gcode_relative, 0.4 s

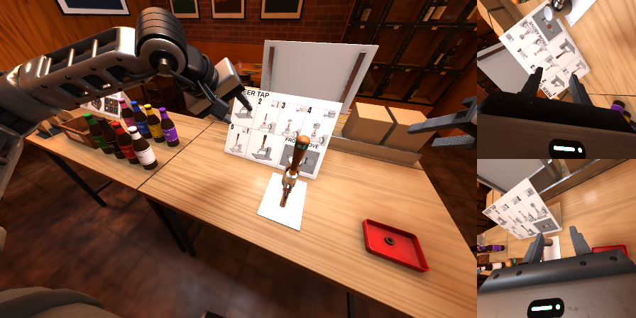R 483 -289 315, 71 21 -67, -8 -92 -37, 50. L 481 117 318, 61 -34 -71, -21 80 -56, 53. Base. Camera 121 21 495, 72 18 -67, 25 -97 0

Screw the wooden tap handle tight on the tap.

T2 G91 G1 X0.3 Y11.1 Z0.1 A-1.3 B-2.7 C0.0 S52.5
